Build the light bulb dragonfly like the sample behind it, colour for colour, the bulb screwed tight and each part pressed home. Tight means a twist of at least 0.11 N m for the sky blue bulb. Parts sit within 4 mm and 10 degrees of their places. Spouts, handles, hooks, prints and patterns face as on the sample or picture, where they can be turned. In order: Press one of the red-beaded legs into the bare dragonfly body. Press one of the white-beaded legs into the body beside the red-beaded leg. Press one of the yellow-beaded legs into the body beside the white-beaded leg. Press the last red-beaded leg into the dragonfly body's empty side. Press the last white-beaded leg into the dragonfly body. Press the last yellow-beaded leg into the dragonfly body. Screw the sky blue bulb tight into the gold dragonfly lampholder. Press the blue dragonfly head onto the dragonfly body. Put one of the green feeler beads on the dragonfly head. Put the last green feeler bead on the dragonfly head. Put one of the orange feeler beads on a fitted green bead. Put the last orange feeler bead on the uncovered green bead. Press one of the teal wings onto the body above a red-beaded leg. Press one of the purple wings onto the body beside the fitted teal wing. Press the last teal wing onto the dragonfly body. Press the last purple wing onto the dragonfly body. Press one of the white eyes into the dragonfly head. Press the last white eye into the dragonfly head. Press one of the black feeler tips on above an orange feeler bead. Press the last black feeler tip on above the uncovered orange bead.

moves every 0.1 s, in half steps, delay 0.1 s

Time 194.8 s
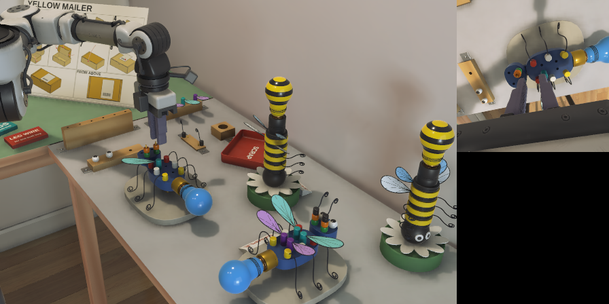C531 R462650520501600500564500423022e376598556

R495492630504436498500e455490488
R494500633504436498500e469494490
R496502632504438498500
R495502635504436500500
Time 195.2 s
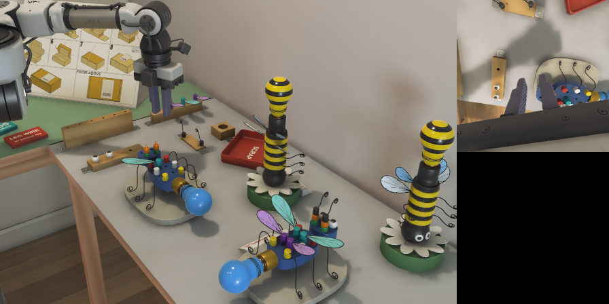C531 R461648547502600503591500459022e369597554

R494502633504436500500
R496504632504436500500e515494504
R496508632504438500500e520492506
R496530634505438502500e533504509
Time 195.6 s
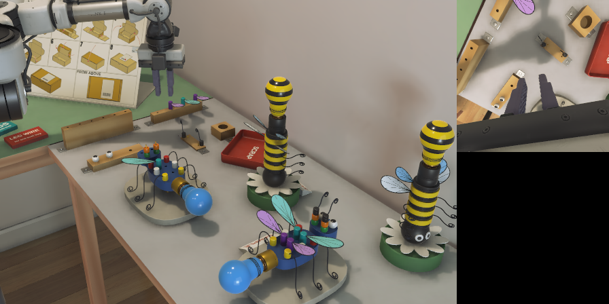C531 R460648575500600505600500504022e371596555

R496556632505438502500e544526513
R496580619504442503500e545540512
R497586603503450501500e552538511
R498576572503466501500e541536507
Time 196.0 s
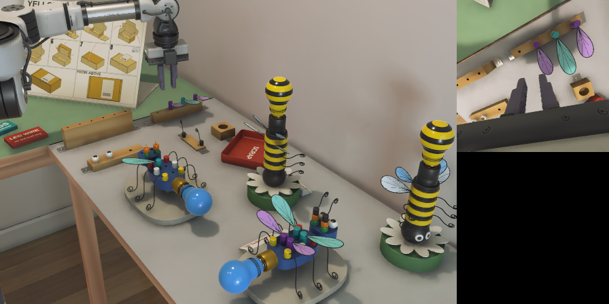C531 R459660601496600506589501546022e381603557

R502546541504480500500
R502522514
hold
hold
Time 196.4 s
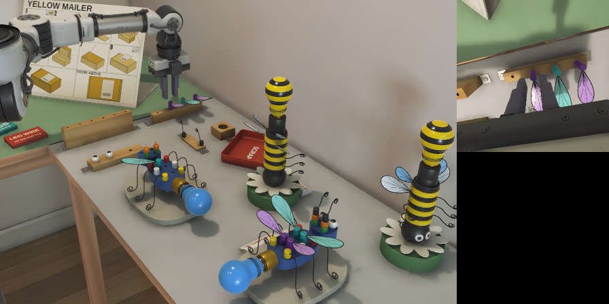C531 R459668609496600507582500557022e384606557

R500500500
hold
R500506500500498500500
R500512500
R500518500
